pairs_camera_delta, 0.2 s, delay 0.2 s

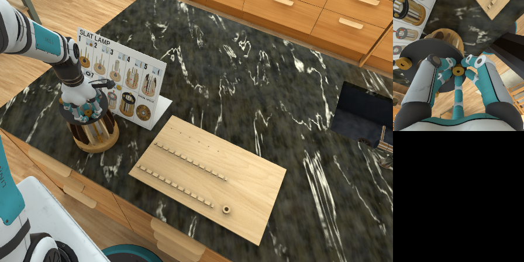R -366 -64 881, -7 56 83, -68 58 -45, 30, tips 0 -23 147, 22 -7 147, 13 19 147, -13 19 147, -22 -7 147. Base. Camera 954, 7 -55 -83

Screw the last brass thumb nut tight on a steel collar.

position x=+0 y=+0 z=-1 rotation rx=+2.6 ry=-20.8 rz=-30.8 grip=-24 thumb thumb_x=+0 thumb_y=+7 thumb_z=+0 index index_x=-6 index_y=+2 index_z=+0 middle middle_x=-4 middle_y=-7 middle_z=+0 ring ring_x=+4 ring_y=-6 ring_z=+0 little little_x=+6 little_y=+2 little_z=+0 | base forward=+0 left=+0 turn_left=+0.0
